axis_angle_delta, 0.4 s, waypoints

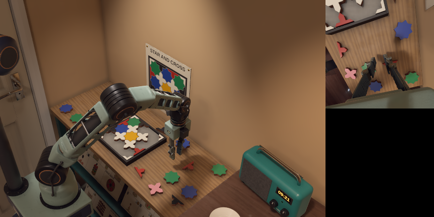R 526 -100 79, 1 4 -100, 100 -2 1, 30. Base. Camera -295 -927 1241, 52 58 -62, 75 -67 0

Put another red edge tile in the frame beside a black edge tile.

position: 3.5 -6.6 -2.0; rotation: -0.99 0.01 -0.15 2.3; gripper: 3.4
